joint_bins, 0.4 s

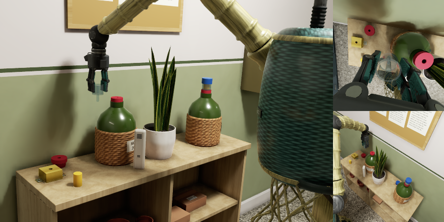R joints 135 -4 -24 85 24 -55 23, 836 -387 368, 1 0 -100, -79 -62 -1, 48. Torso joints 797. Camera 489 1202 667, 2 -97 -24, -100 -3 5

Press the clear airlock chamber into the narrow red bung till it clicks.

147 137 115 145 122 126 110 90 128
